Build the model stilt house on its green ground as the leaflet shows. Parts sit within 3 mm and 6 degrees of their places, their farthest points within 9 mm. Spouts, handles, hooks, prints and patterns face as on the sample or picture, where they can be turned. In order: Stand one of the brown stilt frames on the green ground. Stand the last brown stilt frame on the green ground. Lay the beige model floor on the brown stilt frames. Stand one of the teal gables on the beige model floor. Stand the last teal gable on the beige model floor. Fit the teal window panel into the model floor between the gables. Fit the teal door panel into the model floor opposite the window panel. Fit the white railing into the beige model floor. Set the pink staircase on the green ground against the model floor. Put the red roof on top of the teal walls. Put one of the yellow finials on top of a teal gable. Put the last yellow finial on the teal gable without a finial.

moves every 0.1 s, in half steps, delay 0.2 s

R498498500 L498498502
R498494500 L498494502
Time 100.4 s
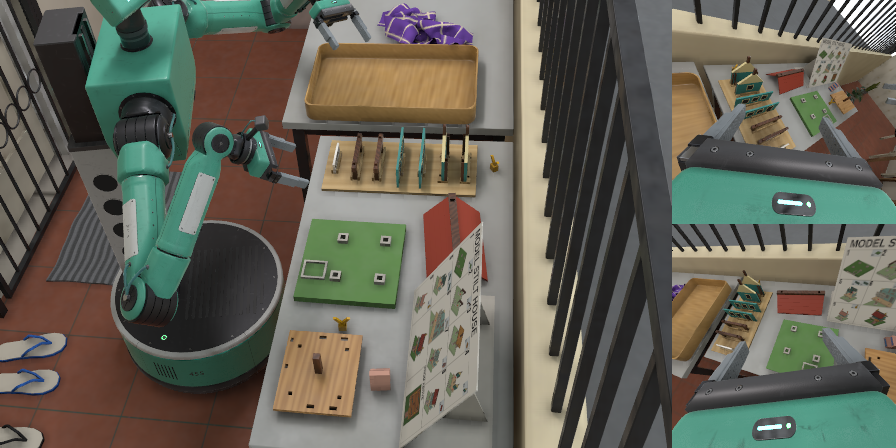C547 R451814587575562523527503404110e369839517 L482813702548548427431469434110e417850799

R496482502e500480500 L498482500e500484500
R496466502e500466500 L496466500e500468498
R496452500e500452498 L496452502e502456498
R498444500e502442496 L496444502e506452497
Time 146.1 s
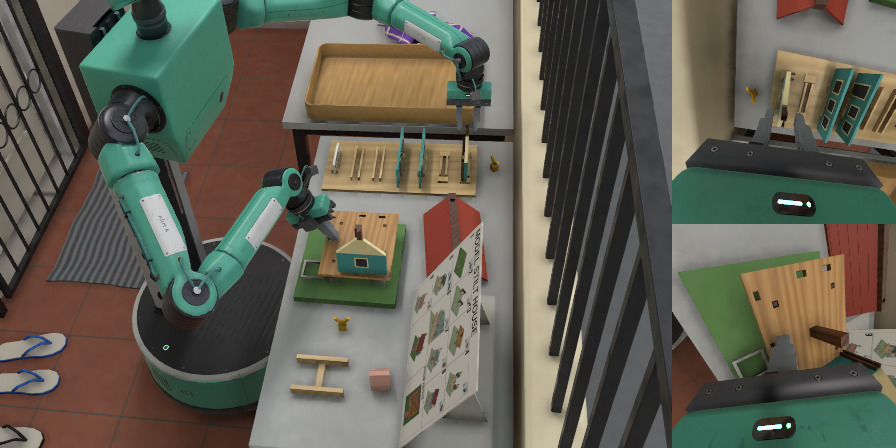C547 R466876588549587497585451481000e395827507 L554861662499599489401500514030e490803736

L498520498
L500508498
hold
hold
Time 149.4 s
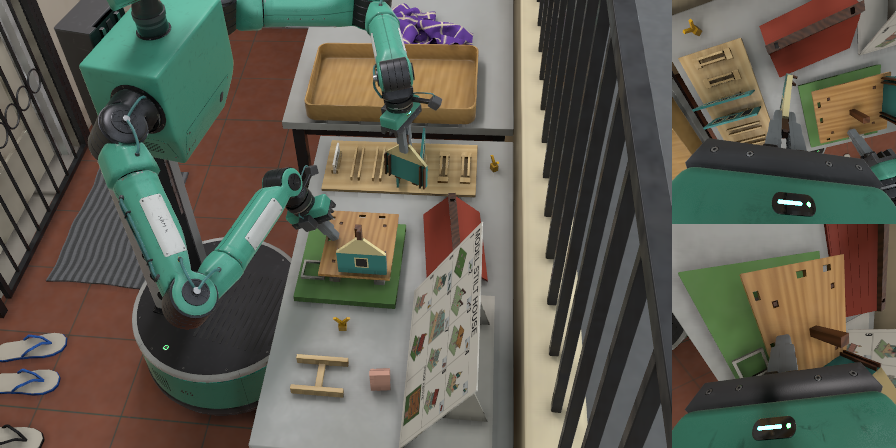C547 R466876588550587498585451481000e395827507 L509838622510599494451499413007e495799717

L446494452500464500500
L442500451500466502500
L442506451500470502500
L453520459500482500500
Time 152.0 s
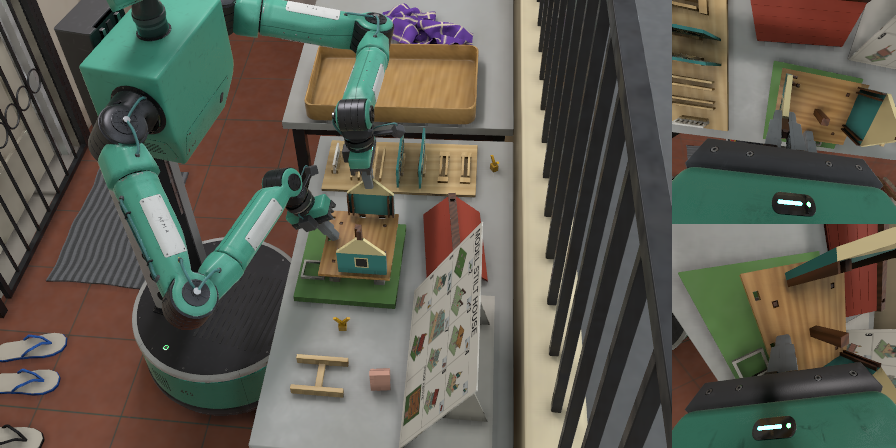C547 R466876588550587498585451481000e395827507 L489848604511599498485499401007e494806698

L500506502
hold
hold
L498506502500500500500
L498512502
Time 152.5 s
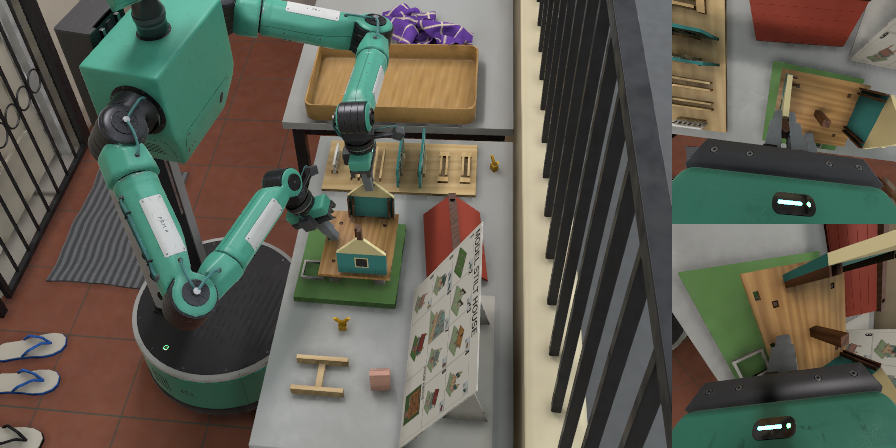C547 R466876588550587498585451481000e395827507 L489850604511599497485499401007e494806698

L498514502
L498514502
L498512502
hold
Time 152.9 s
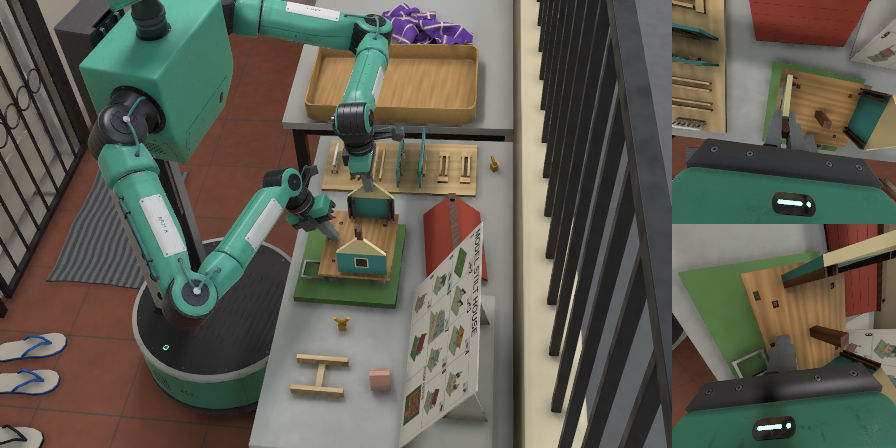C547 R466876588550587498585451481000e395827507 L489851604511599497485499401007e494807698

hold
L498506500500498500515
L498502500
L500498502
hold
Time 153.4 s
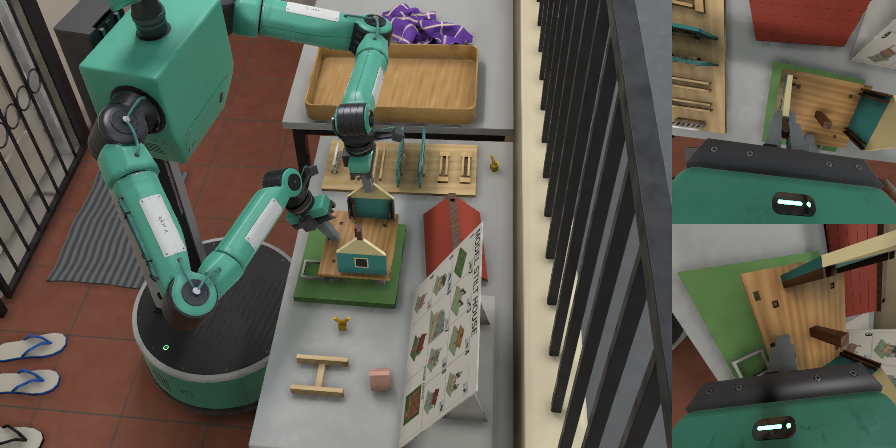C547 R466876588550587498585451481000e395828507 L489851604511599498486499401022e493807698

hold
hold
hold
hold
R498484500 L498476500
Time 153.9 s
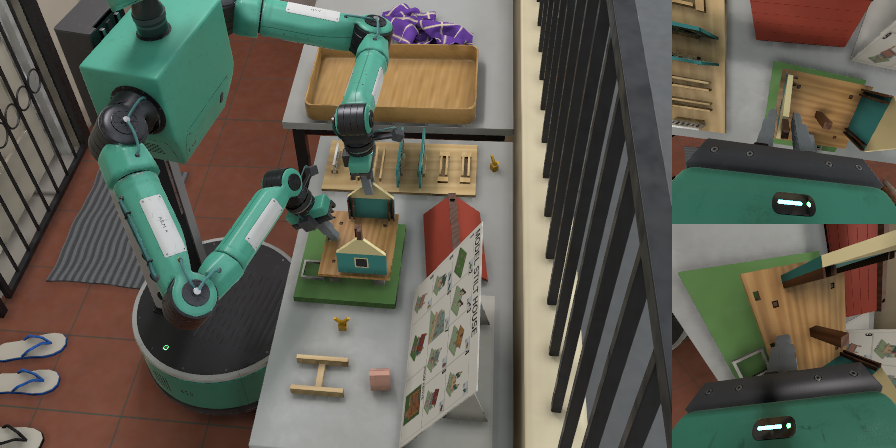C547 R466876588550587498585451481000e395827507 L489851605511599497486499401022e494807698

R498460498 L500452500
R494434483 L500428504
R485426463500504500513 L504424514500504500500e509452509
R481440444502516502500 L518448536500516498500e509456539
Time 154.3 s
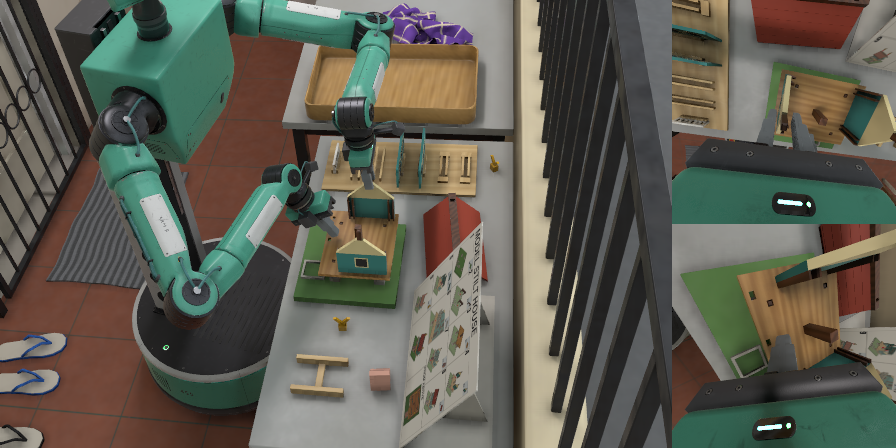C547 R466869586549587498585451481000e395824505 L489842605511599497486499401022e495802697

R480464438504530503526 L531482559500526496506
R483482446505536505500 L536506562497532494500
R487490455505538505514 L533514556497536494500
R485496460505540505500 L528518549499538494500
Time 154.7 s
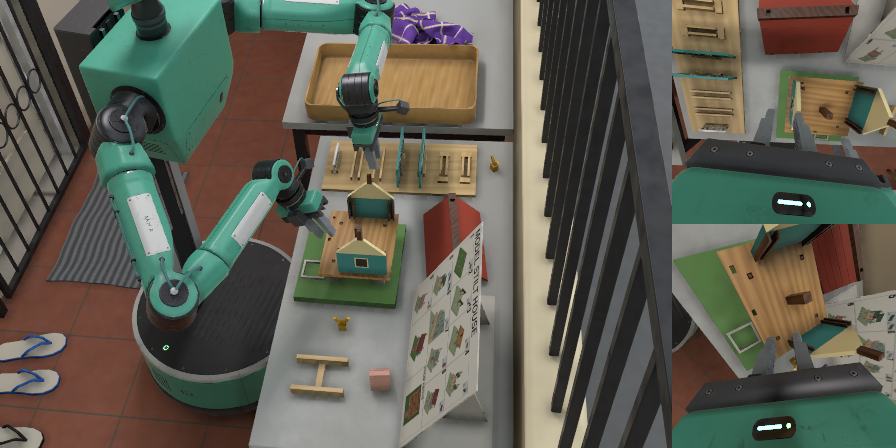C547 R462859574546588491581454464026e387817500 L495836614514599494469499405028e496797709

R485498460506540503513 L526518547497538494500
R487498461506538501500e485494492 L524518547497536494500
R487498461506538503513 L526518547497536494500
R487498461506540503500 L526518547495538495500
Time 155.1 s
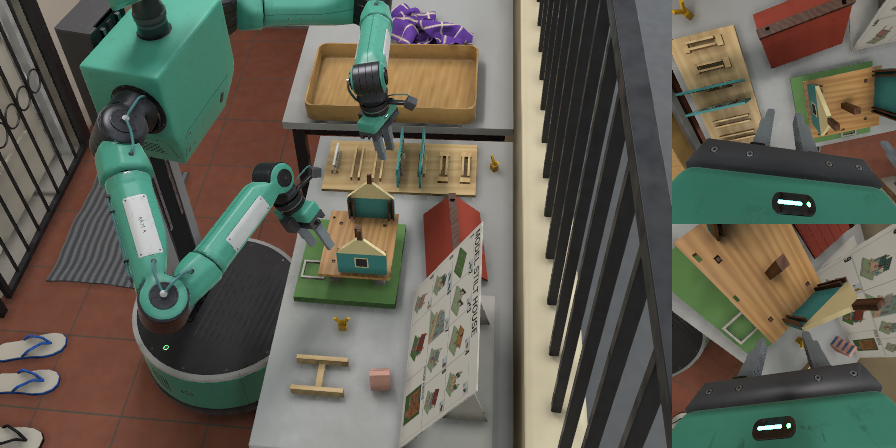C547 R459859565540590483568458439053e384817498 L502840625515598489444499417028e494798724

R489498461506538501500 L526518547495538495500
R491496461506538501500 L524518545495536495500
R493496461508538499500 L524518545495536495500
R493498459508538499500 L526518547495538495500
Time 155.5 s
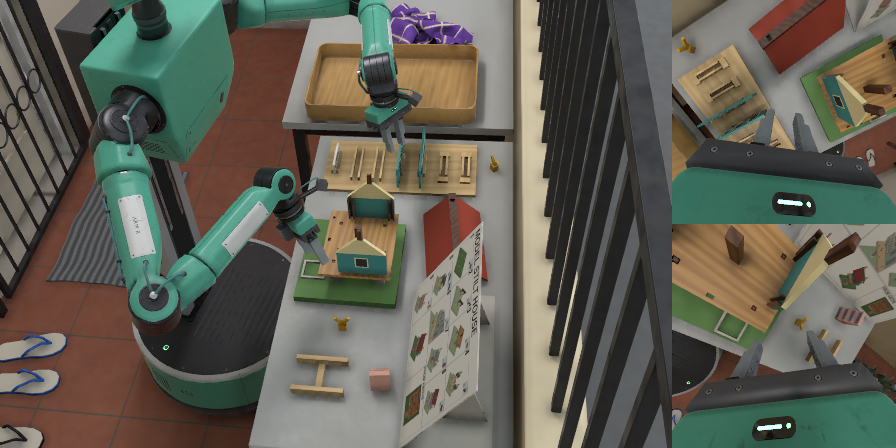C547 R457859556533592477548463420066e380816497 L508844634515597481423500436028e490799737

R495496460506538499500 L524518547496538497500
R497496462506538499500 L524520545494536497500
R499496460506538499500 L524518545494536497500
R499498460508538497500 L524520545494536497500
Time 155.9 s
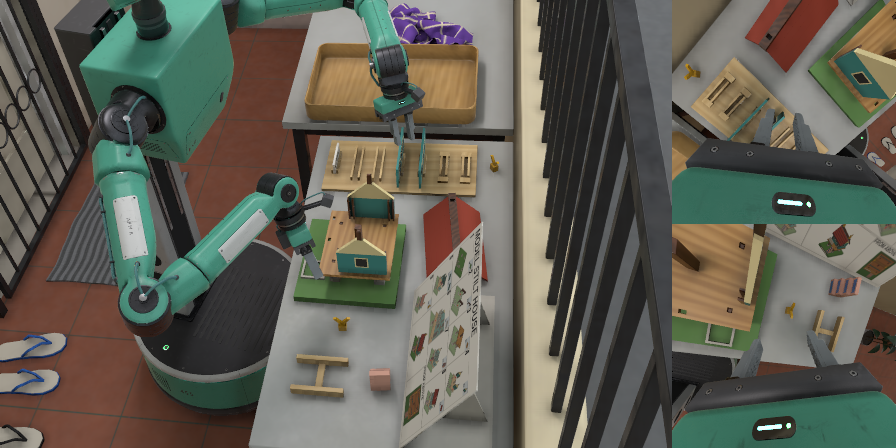C547 R456858547526593474522468408066e376816496 L514849644512596473408500461028e484801750

R503496461507538495500 L523522543494538497500
R506496463506538497500 L519526542494538499500
R508496463506538497500 L519530542494536499500
R510496463505538495500 L519538540494536499500
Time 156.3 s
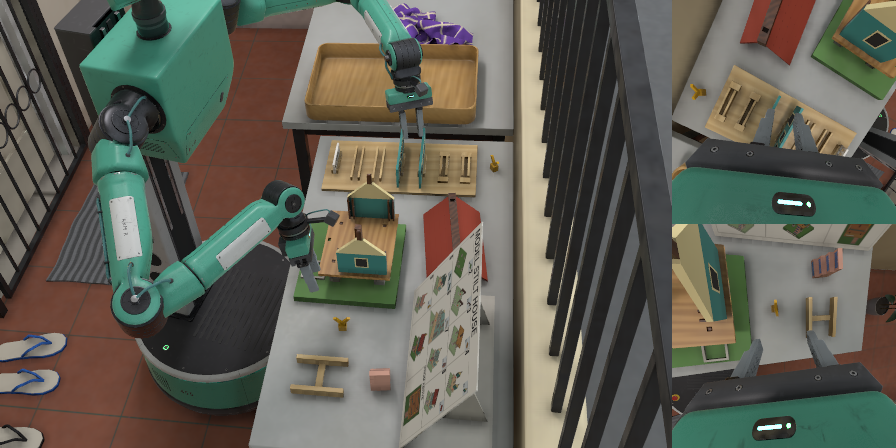C547 R457858538520594472493473404066e374815495 L519854654505594466401501488028e479802758

R512496464505538493500 L514546535496534498500
R514496466505538493500 L511552527496524498500
R516496466505538493500 L506556517498512500500
R520496467503538494500 L501546508
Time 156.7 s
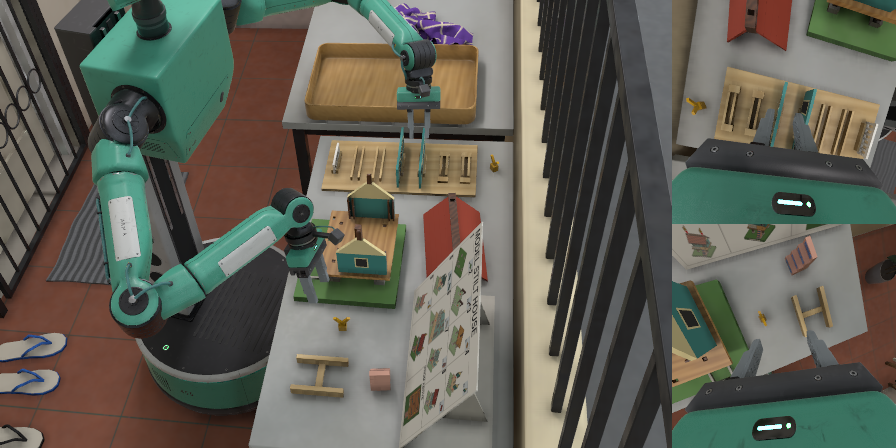C547 R459857530516594471465478409066e373816495 L523864661497593462401501511028e476805762

R522496469503538494500 L498532502500502500500
R523496471503538494500 L498516500e503500496
R523496471503538494500
R525496473501538492500 L500496502
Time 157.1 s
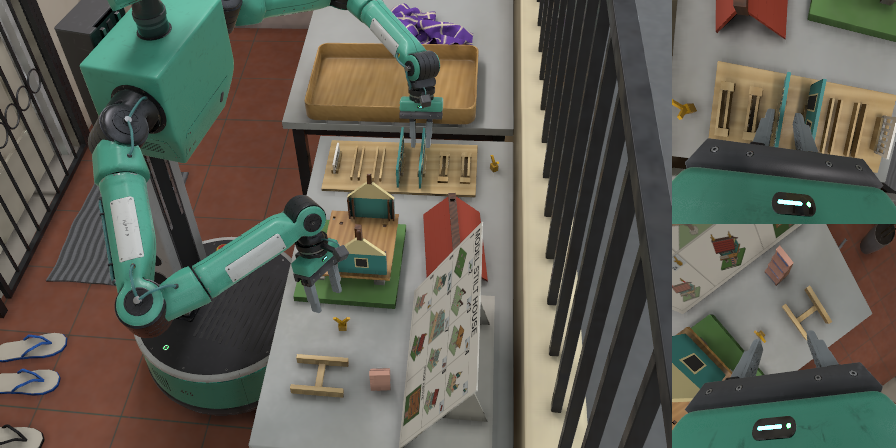C547 R464857523511595470439483423066e376818496 L523872662496592462401501514028e476808761

R527496475501538492500
R529496476501538492500
R529496476501538492500
R527498477499538492500
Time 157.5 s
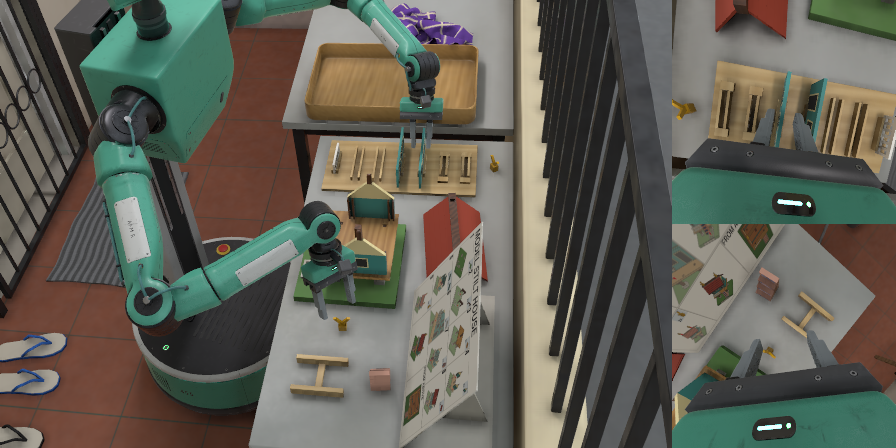C547 R471856517508595468418488444066e382820498 L524872662496592462401501514028e476807761

R527498477499538492500e529500511
R527498477499538492500e531484504
R527500475499538492500e531484506
R529508474497538490500e534498514
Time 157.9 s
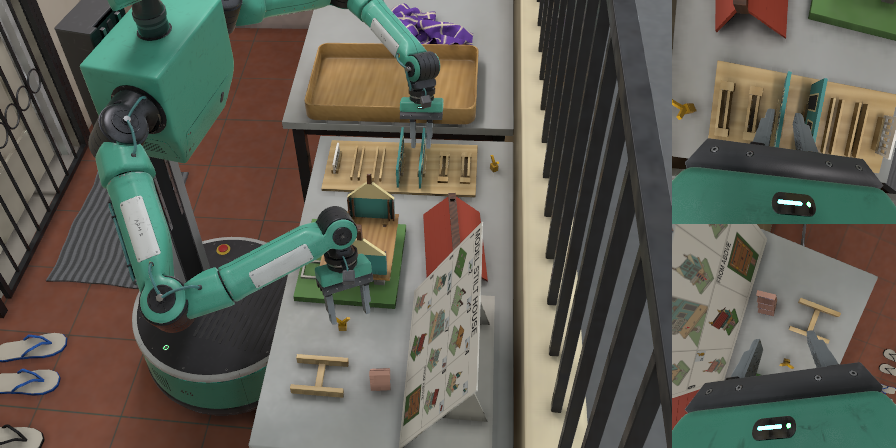C547 R477856512503594466405493470066e388819500 L524872662496592462401501514028e476807761

R533518474497536492500
R539540469497530494500
R540562467497520494500
R527572477498510496500
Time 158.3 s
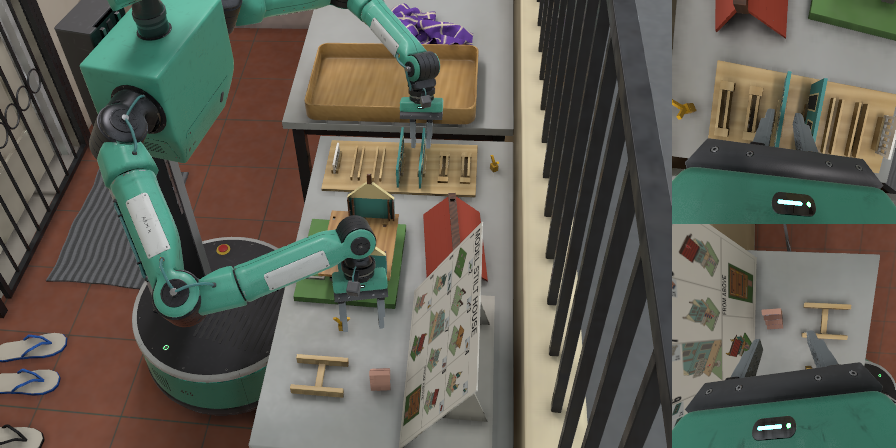C547 R485861505499593464400497497066e395820504 L524872662496592462401501514028e476807761

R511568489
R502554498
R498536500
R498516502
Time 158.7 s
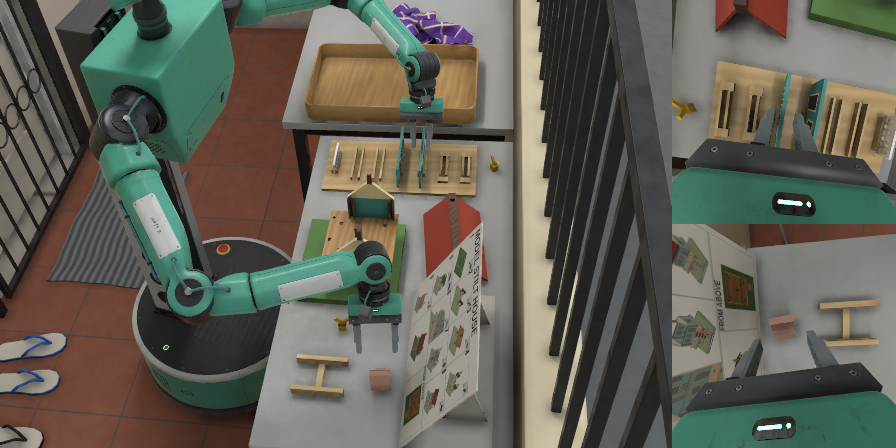C547 R489876502498593463400499501066e397825507 L524872662496592462401501514028e476807761

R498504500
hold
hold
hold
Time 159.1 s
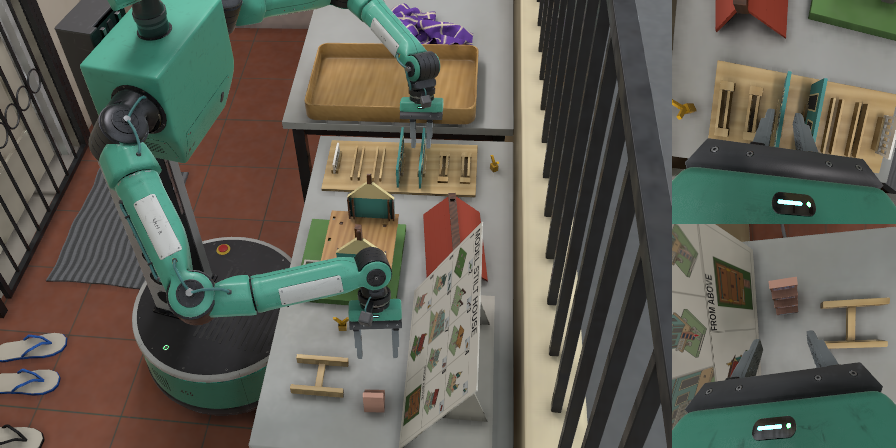C547 R489878502499593463400499501066e397826508 L524872662496592462401501514028e476807761

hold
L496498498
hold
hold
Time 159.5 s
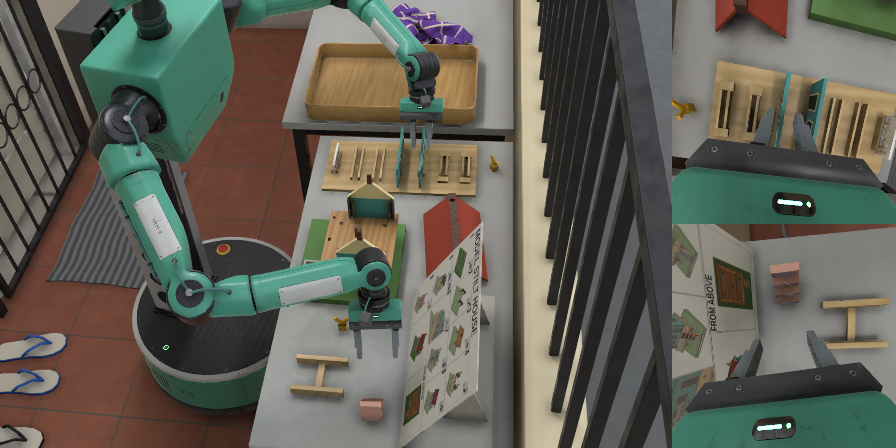C547 R489878502499593463400499501066e397826508 L523872662496592462401501513028e476807761

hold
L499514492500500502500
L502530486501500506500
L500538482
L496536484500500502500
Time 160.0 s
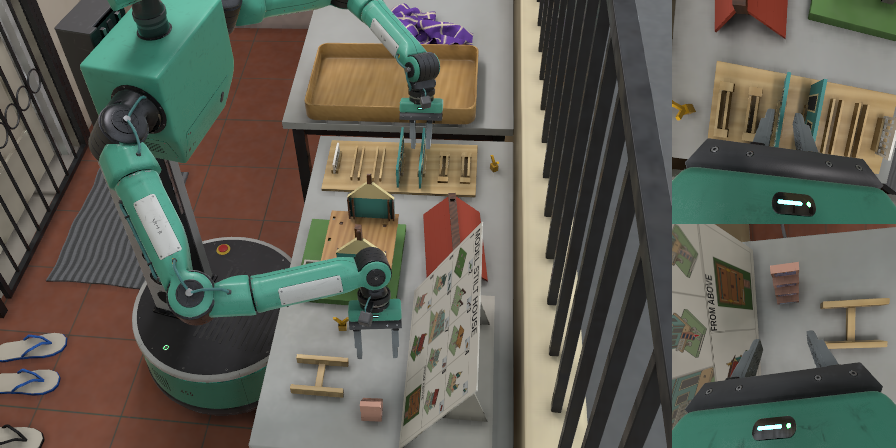C547 R489878502499593463400499501066e397826508 L523874661495592462401500514028e477809759

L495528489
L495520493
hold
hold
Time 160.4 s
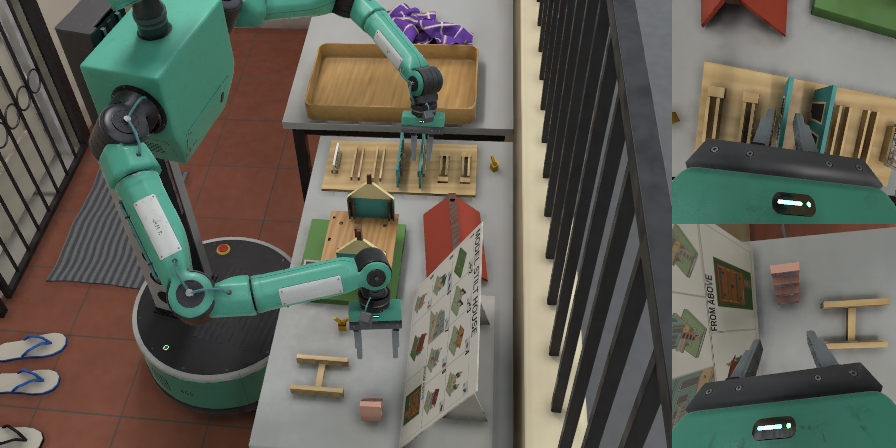C547 R489878502499593463400499501066e397826508 L523882658493592462401498514028e478812756

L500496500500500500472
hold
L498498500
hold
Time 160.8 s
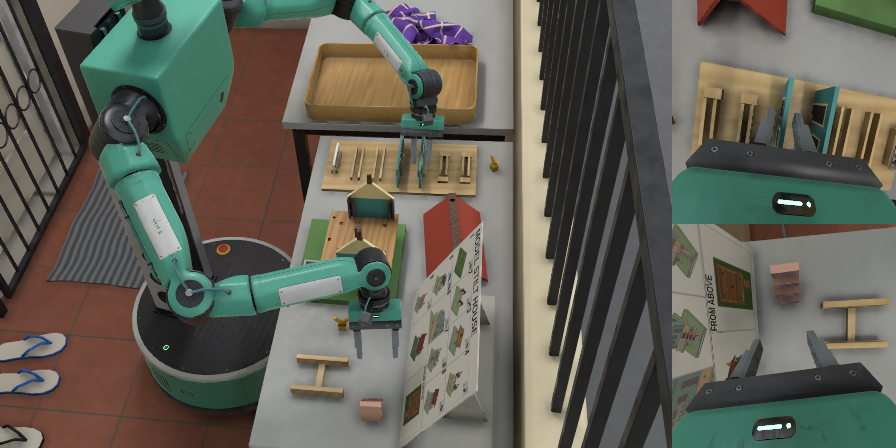C547 R489878502499593463400499501066e397826508 L523882657493592463401498514006e478812755

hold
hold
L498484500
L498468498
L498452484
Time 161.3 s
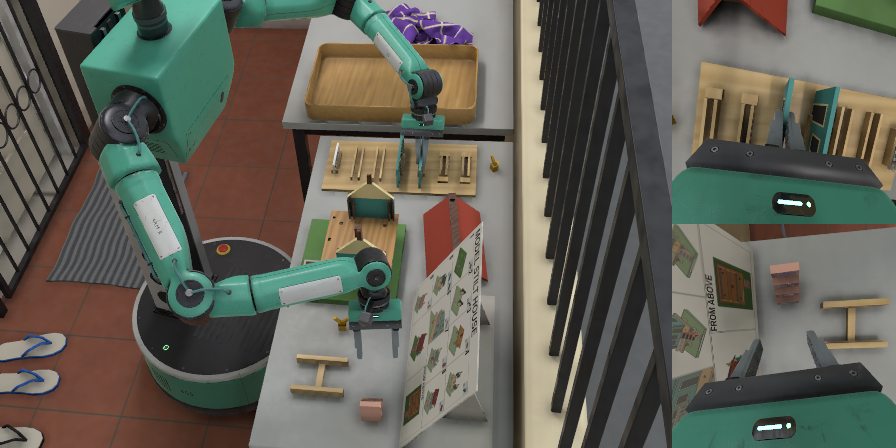C547 R489878502499593463400499501066e397826508 L523882657493592463401498514005e478812756

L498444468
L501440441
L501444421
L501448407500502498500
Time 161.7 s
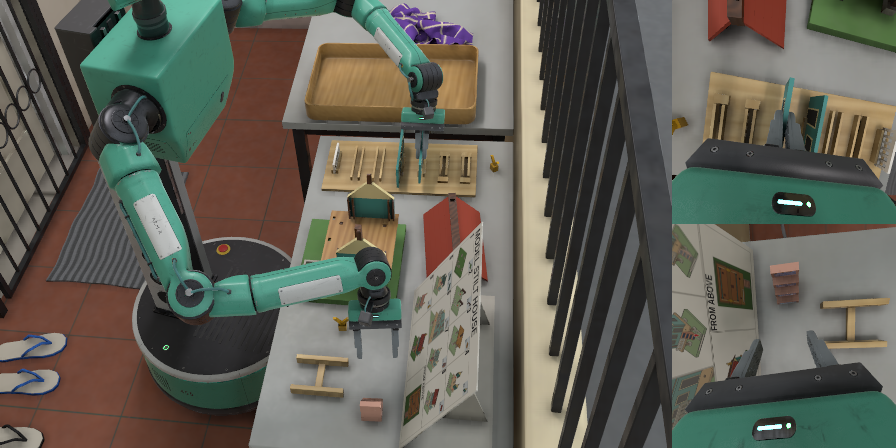C547 R489878502499593463400499501066e397826508 L523872653493592463401498513005e481809752

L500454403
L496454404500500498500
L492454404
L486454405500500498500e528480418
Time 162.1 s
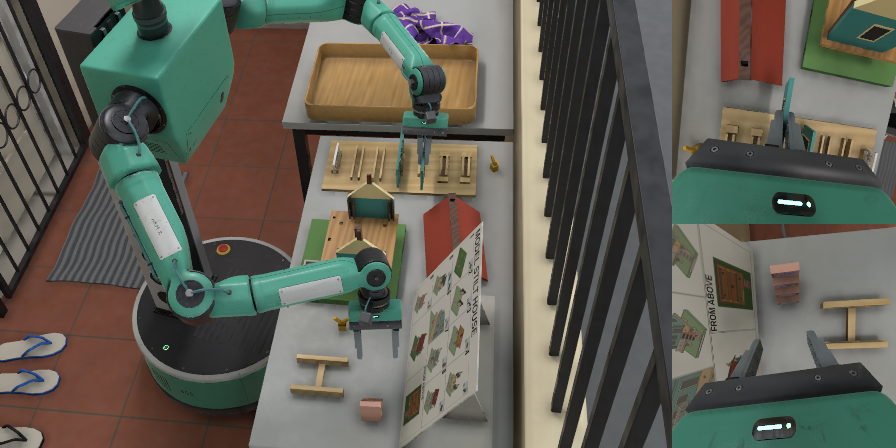C547 R489878502499593463400499501066e397826508 L523861632493592463401498515005e489807736

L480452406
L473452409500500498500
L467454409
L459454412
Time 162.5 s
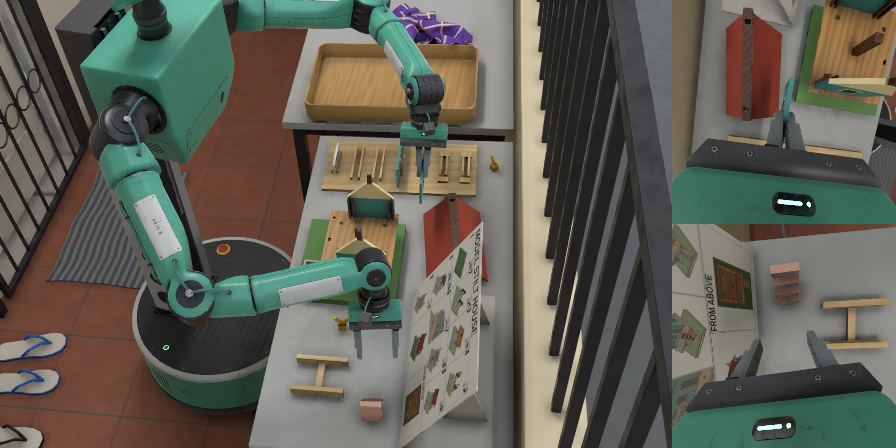C547 R489878502499593463400499501066e397826508 L520851611493593463401499515005e494803718

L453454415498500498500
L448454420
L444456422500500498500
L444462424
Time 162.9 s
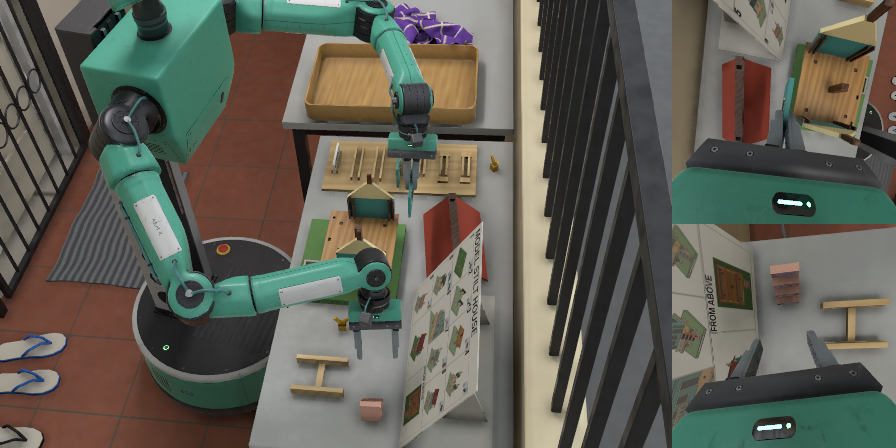C547 R489878502499593463400499501066e397826508 L510842592494593463401500515005e495799702

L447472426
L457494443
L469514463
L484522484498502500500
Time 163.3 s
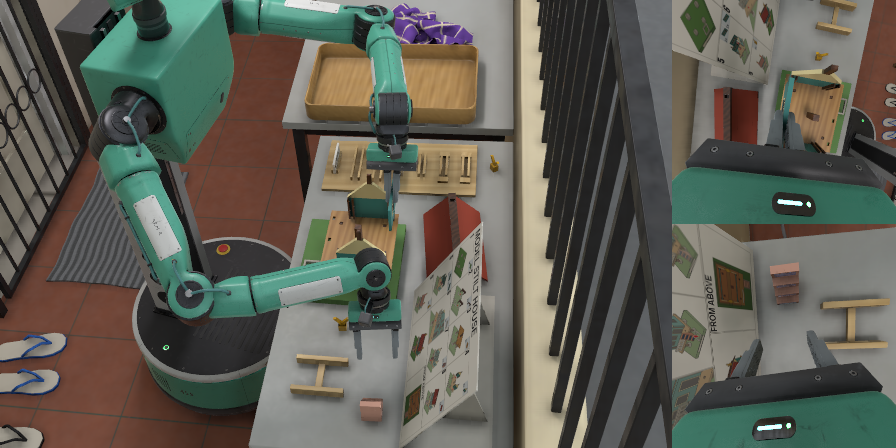C547 R489878502499593463400499501066e397826508 L499835575495593463401500515005e494796687

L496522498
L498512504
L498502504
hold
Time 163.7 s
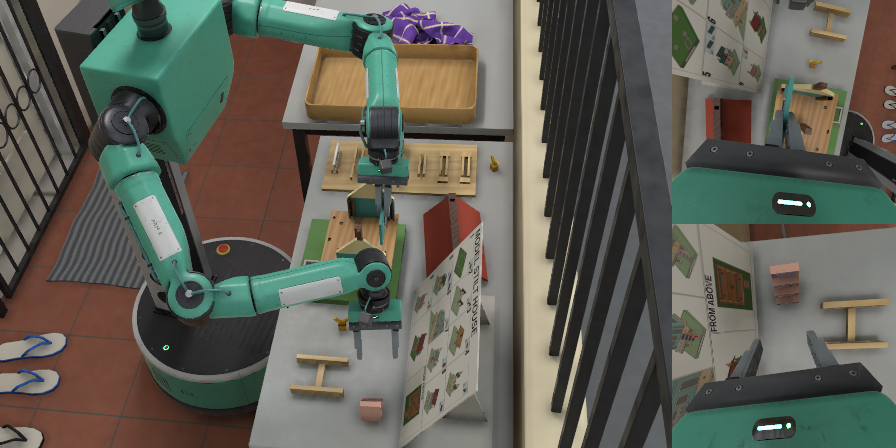C547 R489878502499593463400499501066e397826508 L496840572494593462401500515005e494798685

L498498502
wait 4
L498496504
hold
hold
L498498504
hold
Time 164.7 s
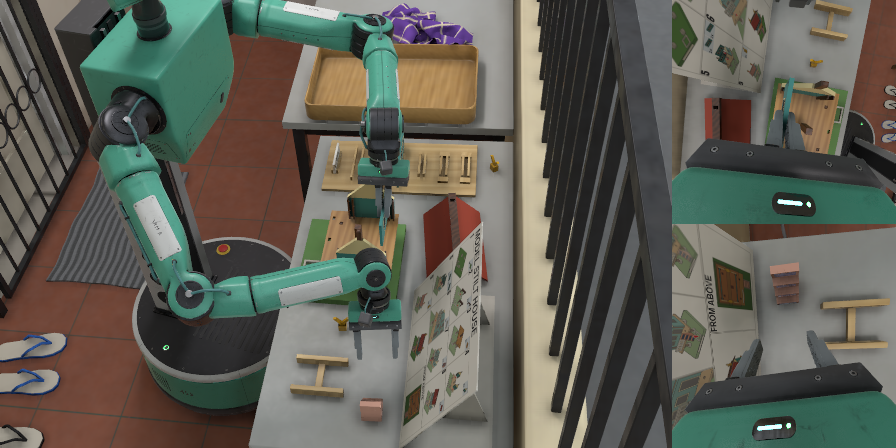C547 R489878502499593463400499501066e397826508 L496840572494593462401500515005e494798685

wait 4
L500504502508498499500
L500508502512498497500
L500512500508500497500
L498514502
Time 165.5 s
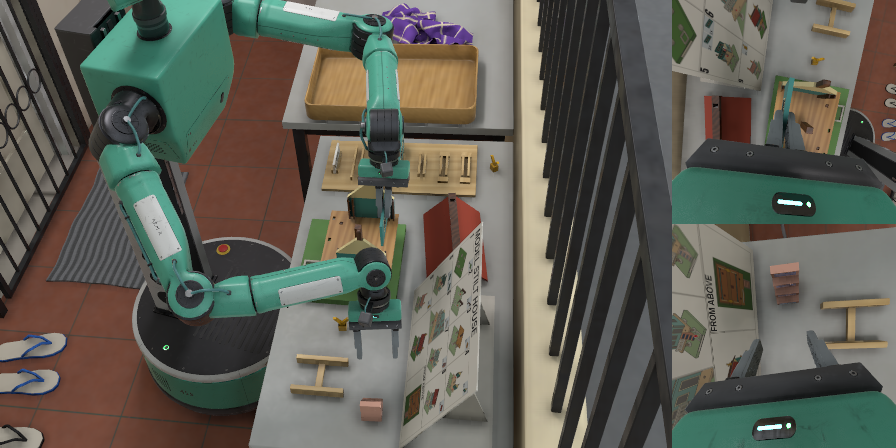C547 R489878502499593463400499501066e397826508 L496841572496594467401501515005e493797683

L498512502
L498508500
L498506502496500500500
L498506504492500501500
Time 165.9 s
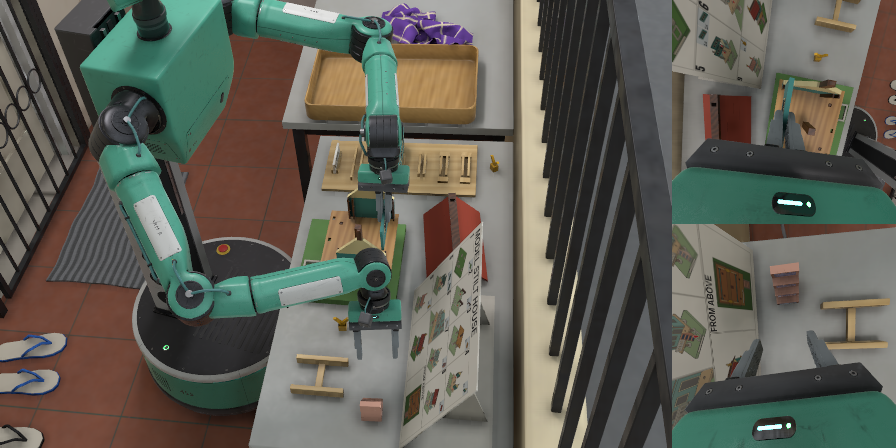C547 R489878502499593463400499501066e397826508 L496844571496595468401501515005e493798682

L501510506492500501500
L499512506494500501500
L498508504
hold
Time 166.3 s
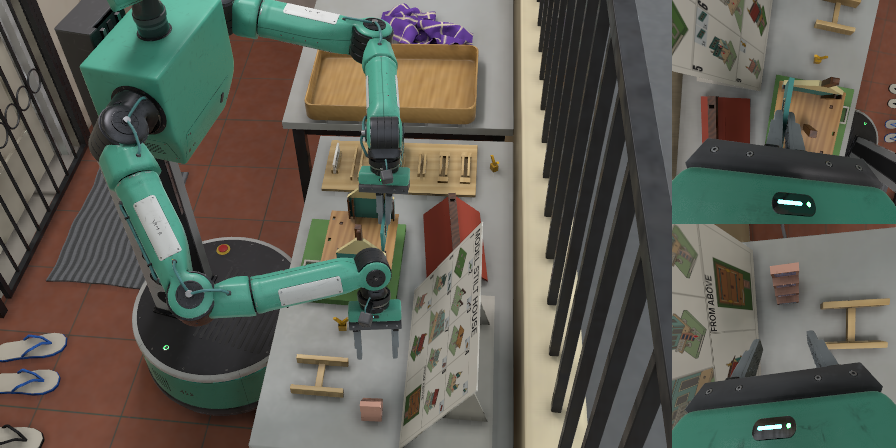C547 R489878502499593463400499501066e397826508 L496847572495593463401501515005e493801685

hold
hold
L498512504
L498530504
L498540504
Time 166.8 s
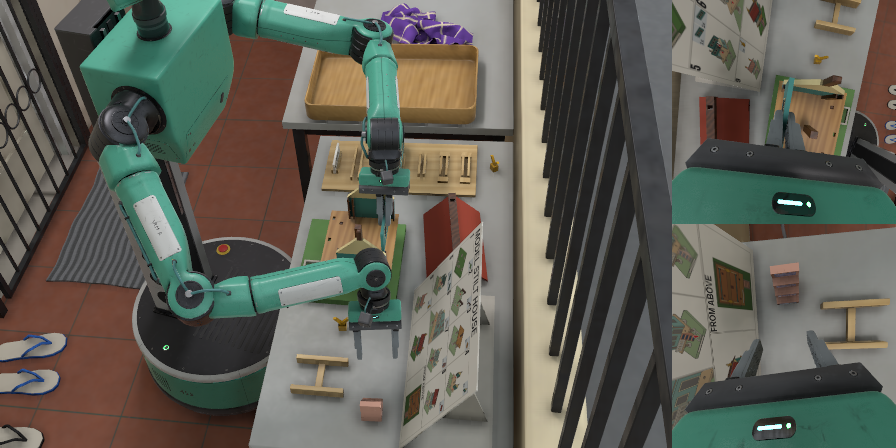C547 R489878502499593463400499501066e397826508 L497848572495593463401501515005e493802686

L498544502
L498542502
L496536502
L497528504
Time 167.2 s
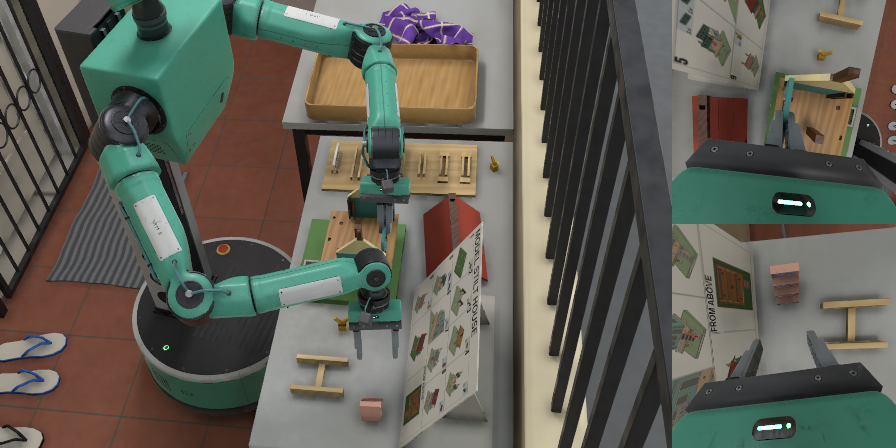C547 R489878502499593463400499501066e397826508 L497857572495593463401501515005e492807686

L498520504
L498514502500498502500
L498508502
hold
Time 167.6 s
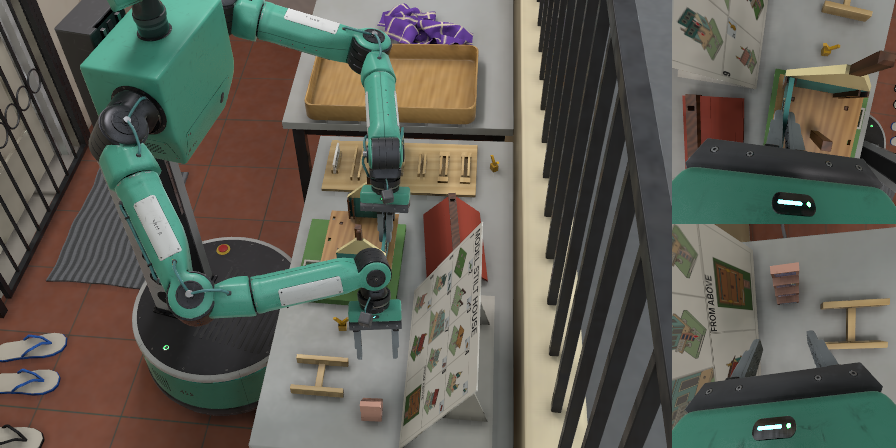C547 R489878502499593463400499501066e397826508 L497863572495593463401501515005e491810686

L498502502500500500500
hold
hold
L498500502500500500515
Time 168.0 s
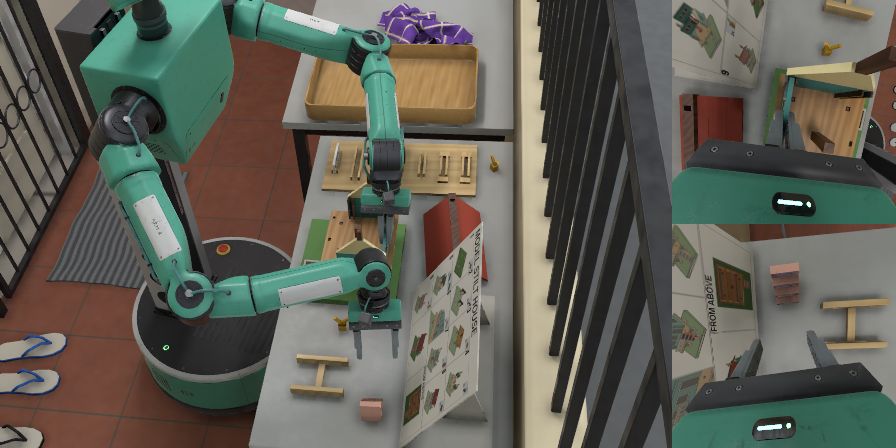C547 R489878502499593463400499501066e397826508 L497864572495593462401500514005e491810686

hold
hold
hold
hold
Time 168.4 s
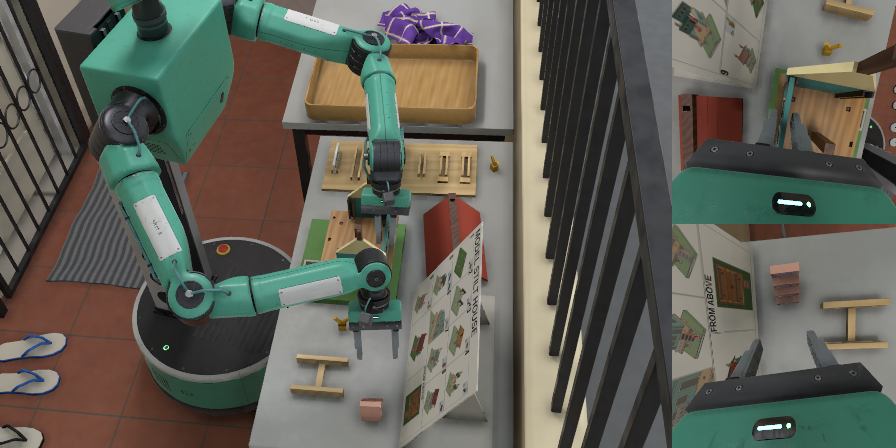C547 R489879502499593463400499501066e397826508 L497864572495593463401500514020e491810686

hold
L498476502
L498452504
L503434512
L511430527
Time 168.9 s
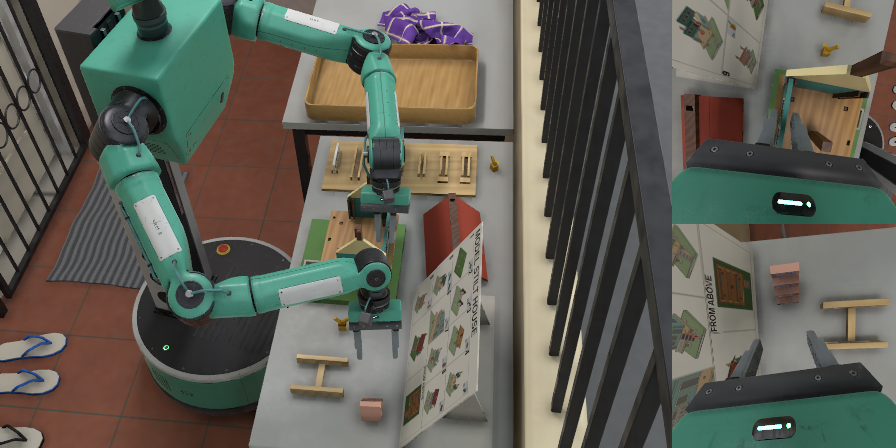C547 R489878502499593463400499501066e397826508 L496859572495593462401500514020e492808686

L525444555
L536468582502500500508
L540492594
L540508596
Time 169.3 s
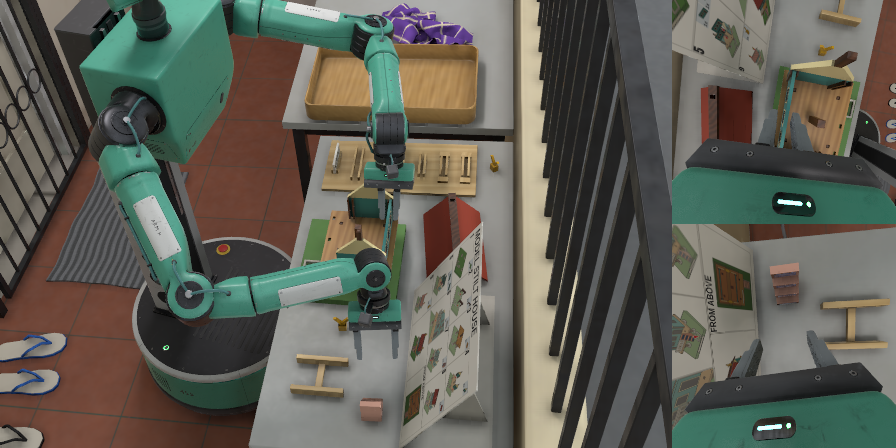C547 R489878502499593463400499501066e397826508 L502848583495593463401500514022e494802696

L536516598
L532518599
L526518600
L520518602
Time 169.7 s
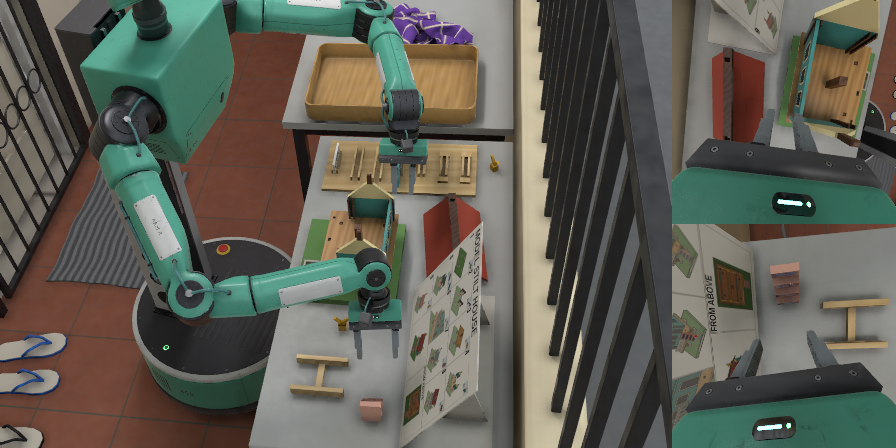C547 R489878502499593463400499501066e397826508 L510851604495593463401500514028e494804716

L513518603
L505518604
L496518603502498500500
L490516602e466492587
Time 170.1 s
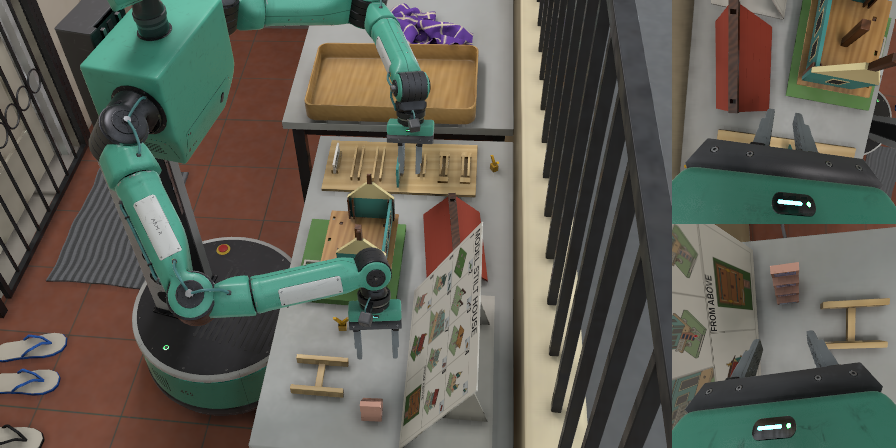C547 R489878502499593463400499501066e397826508 L514855626495593463401500514028e489805736

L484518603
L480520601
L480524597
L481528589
